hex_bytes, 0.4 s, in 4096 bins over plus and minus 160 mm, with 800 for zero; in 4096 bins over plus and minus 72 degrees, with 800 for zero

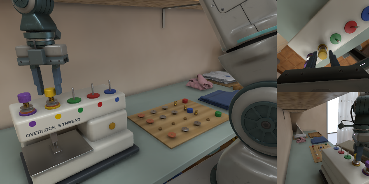R -245 162 483, 0 100 -1, 100 0 5, 36. Base. Camera 418, -1 34 94, 100 2 0

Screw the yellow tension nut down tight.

7FD7FD7FF7FF8007F6D32800800800
